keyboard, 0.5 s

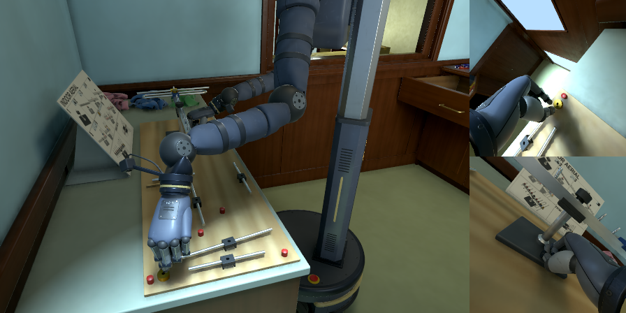R -178 508 1152, -34 93 -12, -90 -36 -25, 0, tips 34 67 98, 20 42 63, 5 40 64, -10 37 58, -22 37 54. L -138 468 448, 0 100 0, 8 0 100, 0, tips 15 -36 125, 16 -56 127, 7 -44 69, -10 -40 61, -22 -40 55. Base. Camera 1298, 0 46 89, 100 1 0

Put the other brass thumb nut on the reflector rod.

L> a8 r2 s3 z23 thumb 0 4 1 index 1 -5 -1 middle -1 0 2 ring 0 -2 3 little 0 -1 1
